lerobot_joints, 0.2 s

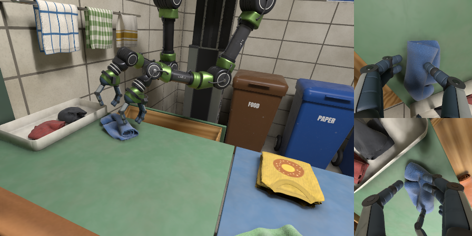R joints 12 -12 124 -15 -65 -161, 459 -334 908, 14 -8 -99, -85 50 -16, 40, tips 0 -29 145, 12 28 147, -12 28 146. L joints -48 15 86 -17 -57 -158, 486 -185 864, 11 -6 -99, 86 -49 13, 45, tips 0 32 145, 12 -31 147, -12 -30 147. Torso joints 656. Base. Camera 1179 264 1273, -86 -29 -43, -36 93 8
{"right_j1.pos": 11.8, "right_j2.pos": -11.8, "right_j3.pos": 124.0, "right_j4.pos": -15.1, "right_j5.pos": -65.1, "right_j6.pos": -161.2, "right_grip.pos": 31, "right_thumb_x.pos": 0.0, "right_thumb_y.pos": -28.9, "right_thumb_z.pos": 145.2, "right_index_x.pos": 11.5, "right_index_y.pos": 27.8, "right_index_z.pos": 146.6, "right_middle_x.pos": -11.5, "right_middle_y.pos": 27.7, "right_middle_z.pos": 146.3, "left_j1.pos": -48.3, "left_j2.pos": 15.3, "left_j3.pos": 86.0, "left_j4.pos": -16.9, "left_j5.pos": -56.7, "left_j6.pos": -157.6, "left_grip.pos": 36, "left_thumb_x.pos": 0.0, "left_thumb_y.pos": 31.7, "left_thumb_z.pos": 145.3, "left_index_x.pos": 11.5, "left_index_y.pos": -30.6, "left_index_z.pos": 146.7, "left_middle_x.pos": -11.5, "left_middle_y.pos": -30.5, "left_middle_z.pos": 146.8, "t1.pos": 656.3, "forward.pos": 0.0, "left.pos": 0.0, "turn_left.pos": 0.0}

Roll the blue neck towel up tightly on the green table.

{"right_j1.pos": 11.8, "right_j2.pos": -11.8, "right_j3.pos": 124.1, "right_j4.pos": -15.1, "right_j5.pos": -65.1, "right_j6.pos": -161.2, "right_grip.pos": 31, "right_thumb_x.pos": 0.0, "right_thumb_y.pos": -28.5, "right_thumb_z.pos": 145.1, "right_index_x.pos": 11.5, "right_index_y.pos": 27.4, "right_index_z.pos": 146.6, "right_middle_x.pos": -11.5, "right_middle_y.pos": 27.3, "right_middle_z.pos": 146.2, "left_j1.pos": -48.4, "left_j2.pos": 14.3, "left_j3.pos": 83.0, "left_j4.pos": -18.4, "left_j5.pos": -51.2, "left_j6.pos": -155.5, "left_grip.pos": 36, "left_thumb_x.pos": 0.0, "left_thumb_y.pos": 32.2, "left_thumb_z.pos": 145.3, "left_index_x.pos": 11.5, "left_index_y.pos": -31.0, "left_index_z.pos": 146.6, "left_middle_x.pos": -11.5, "left_middle_y.pos": -30.7, "left_middle_z.pos": 146.8, "t1.pos": 656.3, "forward.pos": 0.0, "left.pos": 0.0, "turn_left.pos": 0.0}
